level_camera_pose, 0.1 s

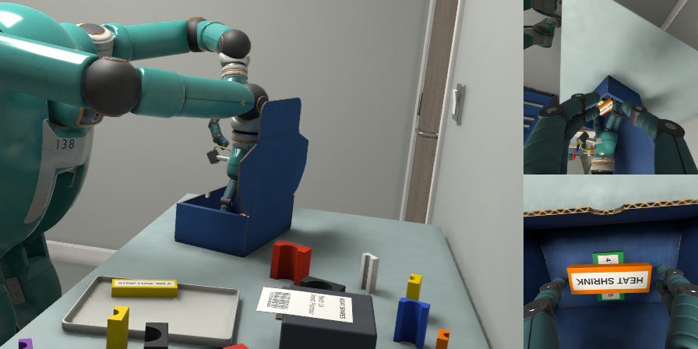R -12 359 1242, 0 100 0, 42 0 91, 125, tips 0 -72 145, 12 71 146, -12 70 146. L -39 236 1437, 9 90 -43, 98 -1 19, 30, tips 0 24 146, 12 -23 146, -12 -23 146. Base. Camera 393, 2 21 98, 100 -9 0
R497590561500600500542500591125t500500500i500500500m500500500 L490559609509590457598499519030t500500500i500500500m500500500 B500500500

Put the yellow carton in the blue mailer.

R497585561500600500542500591115t500508500i500492500m500492500 L490559609509590457598499519029t500500499m500500499
